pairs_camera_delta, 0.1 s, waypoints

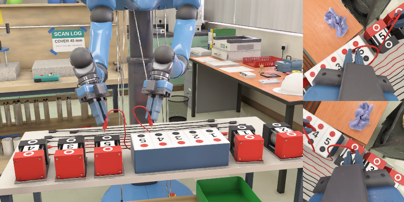R -162 63 1099, 34 93 -12, -62 13 -77, 13. L 1 52 1129, -19 96 -20, -81 -4 59, 13. Base. Camera 1399, -1 -96 -29

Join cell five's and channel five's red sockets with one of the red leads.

R: position x=+6 y=+22 z=-7 rotation rx=-1.4 ry=+7.3 rz=-6.7 grip=-12 | L: position x=-18 y=+24 z=-11 rotation rx=-3.7 ry=-8.4 rz=+6.4 grip=-13 | base forward=+0 left=+0 turn_left=+0.0
